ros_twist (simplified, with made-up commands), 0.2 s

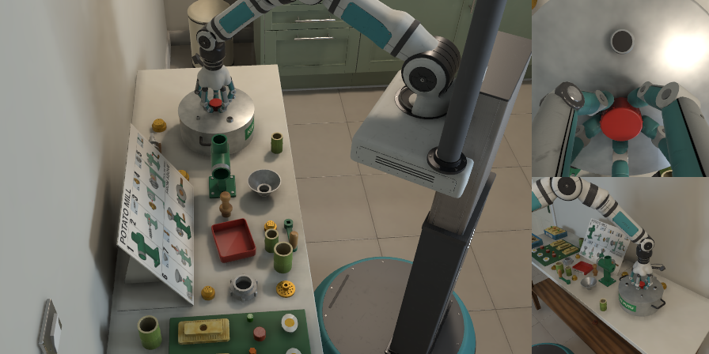R 701 1 116, 0 0 -100, -98 -21 0, 37, tips 0 -25 146, 25 -8 146, 16 22 146, -16 21 146, -24 -8 146. Base. Camera -203 1312 1380, 34 -62 -71, -87 -49 1

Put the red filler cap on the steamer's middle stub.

twist: {linear: {x: 0.000, y: 0.000, z: 0.005}, angular: {x: 0.00, y: 0.00, z: 0.17}}
gripper: {position: 0.037}
thumb: {thumb_x: 0.000, thumb_y: -0.026, thumb_z: 0.010}
index: {index_x: 0.025, index_y: -0.015, index_z: 0.010}
middle: {middle_x: 0.024, middle_y: 0.026, middle_z: 0.015}
ring: {ring_x: -0.016, ring_y: 0.035, ring_z: 0.010}
little: {little_x: -0.025, little_y: -0.016, little_z: 0.010}
cmd_vel: {linear: {x: 0.000, y: 0.000}, angular: {z: 0.00}}
